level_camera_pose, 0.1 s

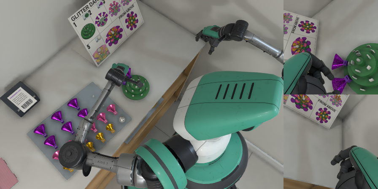R 362 906 715, 1 100 0, -59 1 81, 52, tips 15 1 125, 15 92 126, 6 43 74, -10 40 66, -22 39 59. L -18 1041 592, -10 99 3, -25 0 -97, 11, tips 15 -28 124, 15 -66 125, 6 -43 74, -10 -40 66, -22 -39 59. Camera 1938, 7 89 44, 100 -8 0
R591726429501600500441501581052t500500500i500500500m500500500r500500500l500500500 L496760398490599503475500403011t500500500i500500500m500500500r500500500l500500500

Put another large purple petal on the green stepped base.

R590726429501600500441501581052t501500499r500500501 L486759386493600503463500407012t500501500
